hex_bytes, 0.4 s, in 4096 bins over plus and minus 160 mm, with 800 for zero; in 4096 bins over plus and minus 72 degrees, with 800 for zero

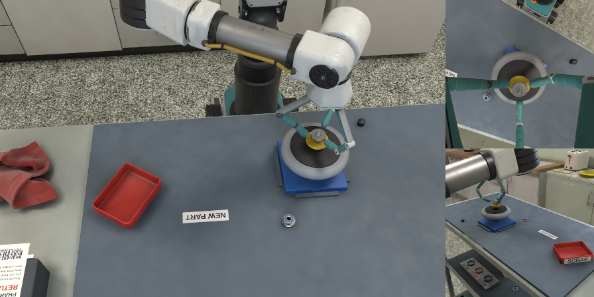R 191 813 606, 0 100 1, 100 0 -1, 43, tips 0 -28 168, 24 14 167, -24 14 167. Camera 928, -1 81 59, 100 2 0

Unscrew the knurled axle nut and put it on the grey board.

8028008287FF7F6812C18800800800800800800800800800
